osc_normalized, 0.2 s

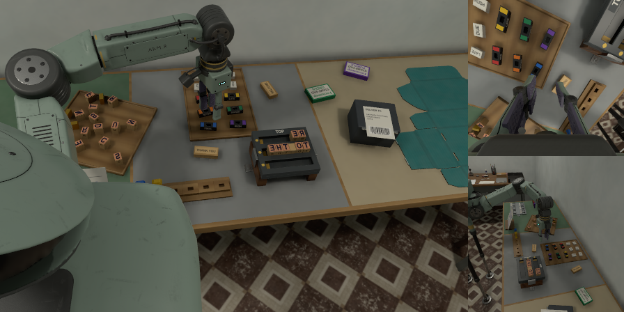R 681 -261 120, 0 -1 -100, -91 -42 0, 36. Base. Camera -33 -188 865, 59 -12 -80, -11 -99 7

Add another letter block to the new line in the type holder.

[0.101, 0.332, 0.002, 0.013, -0.002, 0.140, 0.39, 0.000, 0.000, 0.000]
